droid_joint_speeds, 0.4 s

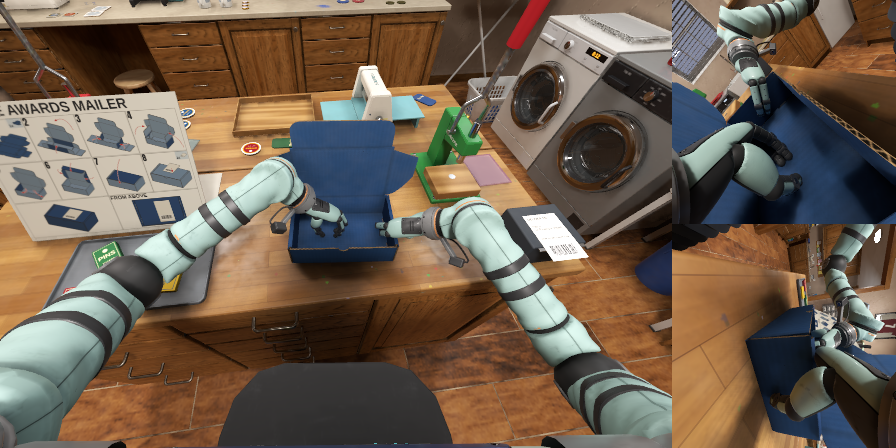R joints 18 32 -17 112 82 -73 -52, 460 -132 24, 56 13 -82, -6 99 11, 4, tips 11 31 103, 17 47 104, 3 48 103. L joints 48 27 -43 90 94 -83 -10, 459 13 14, 0 0 -100, -9 100 0, 20, tips 13 -25 104, 18 -56 105, 4 -58 105. Torso joints 291. Base. Head -1 49. Camera 105 -1 531, 59 -1 -80, -1 -100 0

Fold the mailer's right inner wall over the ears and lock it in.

[0.22, 0.13, -0.04, -0.27, 0.61, -0.20, 0.10, 1.00, 0.000, 0.007, -0.003, 0.000, -0.011, -0.006, 0.002, -0.011, -0.003, 0.00, 0.00, 0.00, 0.00, 0.00, 0.00, 0.00, 0.70, 0.000, 0.000, 0.000, 0.000, 0.000, 0.000, 0.000, 0.000, 0.000, 0.001, 0.000, 0.000, 0.000, 0.00, 0.00]
